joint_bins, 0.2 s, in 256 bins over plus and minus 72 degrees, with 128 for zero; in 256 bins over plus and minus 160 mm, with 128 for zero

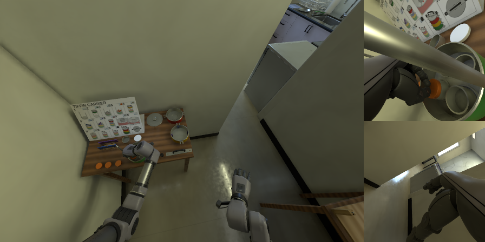R joints -29 12 132 159 53 -170, 363 -266 156, 25 -40 -88, 96 2 27, 96, tips 15 -12 123, 26 105 124, 5 106 125, -16 106 122, -40 102 103. L joints 5 -1 77 -47 -87 67, 398 395 67, -32 20 -93, -35 -93 -8, 0, tips 14 -39 122, 21 -52 122, 5 -44 75, -11 -40 66, -27 -38 59. Torso joints 587. Base. Head 12 58. Camera 228 15 887, 53 11 -84, 21 -98 0

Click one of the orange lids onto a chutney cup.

128 129 128 128 128 128 255 128 128 128 128 128 128 128 128 128 128 128 128 128 128 128 127 128 127 129 129 129 17 128 129 128 128 126 129 128 128 128 128 128 128 128 128 128 128 128 128 128 128 128
